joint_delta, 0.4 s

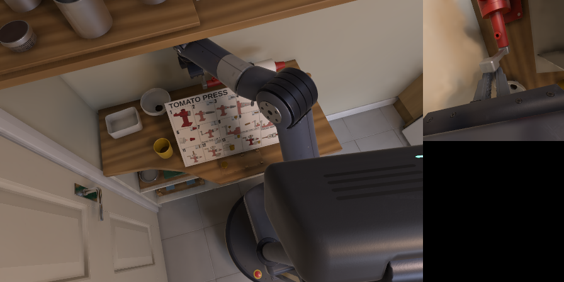R joints -29 35 61 -15 69 -57, 589 230 263, 34 -8 -94, -94 0 -34, 11. Torso joints 570. Base. Camera -21 281 974, 41 -4 -91, -25 -97 -7

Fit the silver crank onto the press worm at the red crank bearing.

R503497502506497496511
